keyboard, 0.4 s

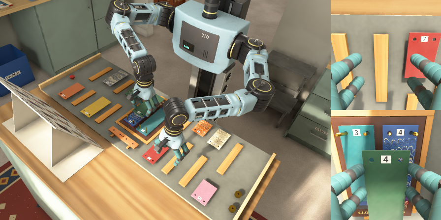R -41 778 773, 0 100 1, -78 -1 62, 53, tips 19 -34 131, 19 35 131, -19 35 131, -19 -35 131. L 67 779 544, 0 100 0, -78 0 62, 63, tips 19 40 131, 19 -39 131, -19 -39 131, -19 39 131. Base. Camera 862, 5 71 70, 100 -6 0

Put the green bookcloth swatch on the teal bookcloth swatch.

R> d19 f9 s25 x15
